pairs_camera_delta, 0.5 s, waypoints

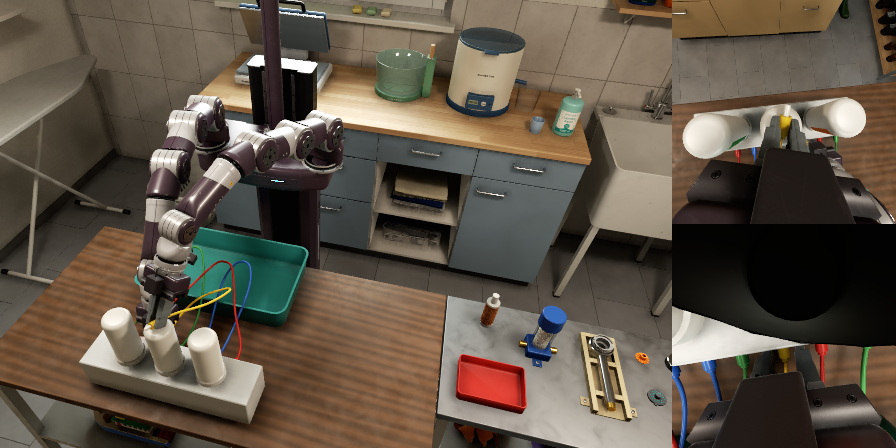R -471 318 1287, -9 89 45, -97 -18 17, 30. L -402 216 1077, -29 93 22, -86 -35 36, 14. Base. Camera 1148, 3 -75 -66

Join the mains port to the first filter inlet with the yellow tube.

R: position x=+7 y=-37 z=-16 rotation rx=-0.6 ry=-0.6 rz=-0.2 grip=-1 | L: position x=+66 y=-20 z=+55 rotation rx=+2.8 ry=-1.4 rz=-3.3 grip=-14 | base forward=+0 left=+0 turn_left=+0.0
